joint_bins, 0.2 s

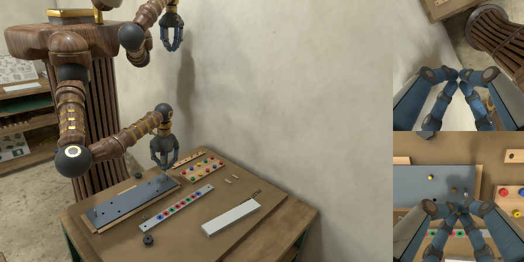R joints 53 70 -100 134 68 -97 59, 468 -149 145, 0 1 -100, 93 38 0, 4, tips 0 -11 179, 12 0 179, 0 13 179, -12 0 179. L joints -61 107 31 135 -148 -112 -6, 289 252 622, 0 0 -100, 0 -100 0, 10, tips 0 15 179, 14 0 178, 0 -15 179, -14 1 178. Torso joints 416. Base. Camera 977 -1024 867, -33 82 -46, 92 40 4

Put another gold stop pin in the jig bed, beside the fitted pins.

151 131 119 130 124 135 109 0 128 128 128 128 128 128 128 128 128 128 128 128 128 128 128 128 128 128 128 13 128 128 128 128 128 128 128 128 128 128 128 128 128 128 128 128
